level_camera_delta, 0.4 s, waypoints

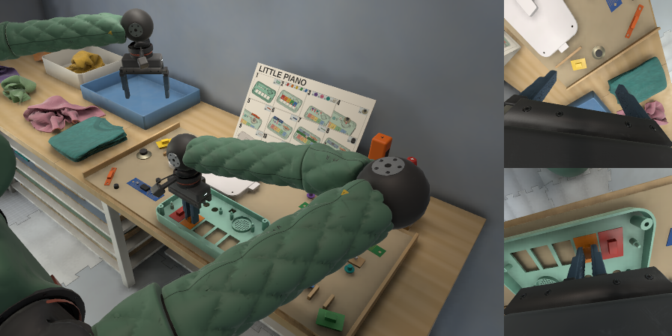R -151 767 823, 0 100 0, -78 0 63, 13. L -315 582 1172, 0 100 -1, -100 0 -4, 110. Camera 802, 1 59 81, 100 -1 0

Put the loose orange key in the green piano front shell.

R500501500500500500515 L500500500
